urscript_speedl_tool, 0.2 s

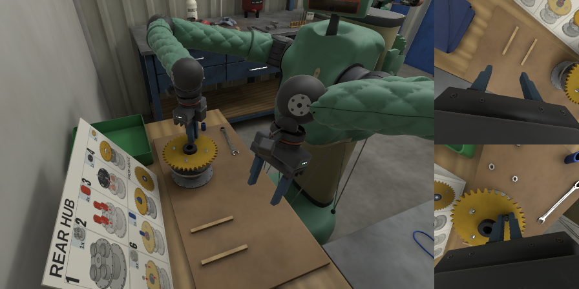R -83 488 637, 0 100 0, 47 0 88, 12. L 97 426 365, -25 95 -19, -60 0 80, 60. Camera 616, -1 63 77, 100 1 0

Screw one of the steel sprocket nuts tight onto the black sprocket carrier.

speedl(in_tool([0.001, -0.003, 0.000, 0.03, -0.01, 1.20]), a=5) # right
rq_move(255) # right
speedl(in_tool([0.000, 0.000, 0.000, 0.00, 0.00, 0.00]), a=5) # left
rq_move(116) # left
